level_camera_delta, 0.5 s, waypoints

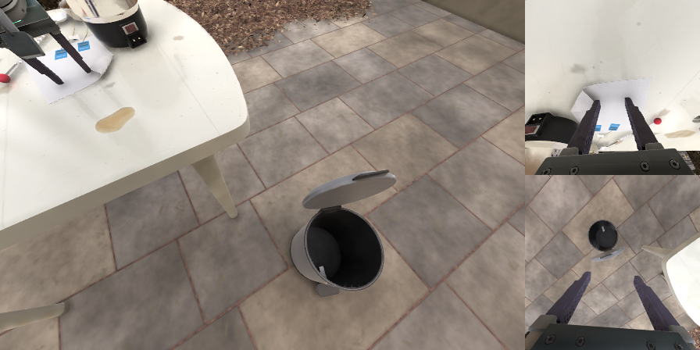R 213 -10 164, 0 100 0, -97 0 25, 80. L -401 224 359, -31 89 32, -71 0 -70, 45. Camera 1025, 0 89 46, 100 0 0

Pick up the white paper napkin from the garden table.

R500500500 L500506501500500500500
